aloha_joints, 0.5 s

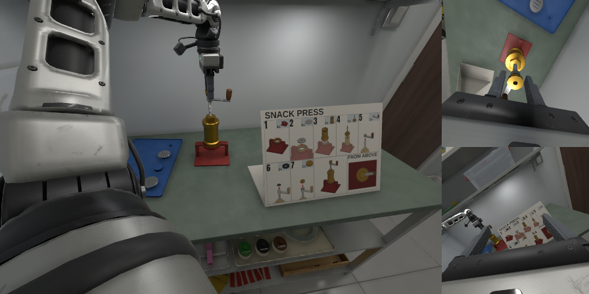R joints 55 45 -7 135 -106 68 40, 407 -124 1218, 68 73 -7, 68 -67 -31, 110. L joints -21 134 2 70 -43 84 139, 421 514 1063, 0 0 -100, 47 88 0, 40. Torso joints 343. Base. Head 50 36. Camera 96 67 1232, 52 62 -59, 76 -64 0
[-0.366, 2.345, 0.031, 1.224, -0.755, 1.473, 2.427, 0.36, 0.960, 0.777, -0.129, 2.358, -1.855, 1.182, 0.704, 1.00, 0.343, 0.000, 0.000, 0.000, 0.871, 0.627]

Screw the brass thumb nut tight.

[-0.366, 2.338, 0.040, 1.224, -0.764, 1.478, 2.375, 0.20, 0.960, 0.777, -0.129, 2.358, -1.855, 1.182, 0.704, 1.00, 0.343, 0.000, 0.000, 0.000, 0.868, 0.627]
